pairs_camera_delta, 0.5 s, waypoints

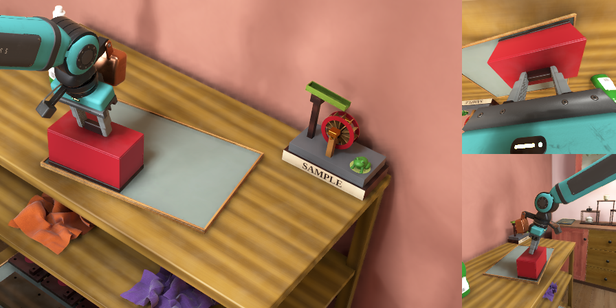R -267 -58 1506, 5 57 82, -89 -34 30, 46. Camera 1032, 9 -78 -62

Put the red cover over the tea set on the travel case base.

position x=+0 y=-3 z=-3 grip=+10
